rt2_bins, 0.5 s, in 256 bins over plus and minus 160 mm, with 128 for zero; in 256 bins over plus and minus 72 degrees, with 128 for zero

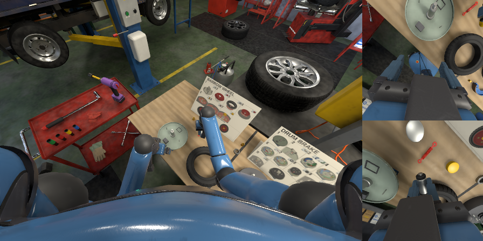R 496 -121 116, 0 -1 -100, 4 -100 1, 23. L 334 123 220, 25 -9 -96, -19 -98 4, 94. Base. Camera 100 2 892, 53 2 -85, 3 -100 0

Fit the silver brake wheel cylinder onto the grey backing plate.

0 146 184 136 129 128 163 253 128 128 128 128 128 128 0 128 128 128
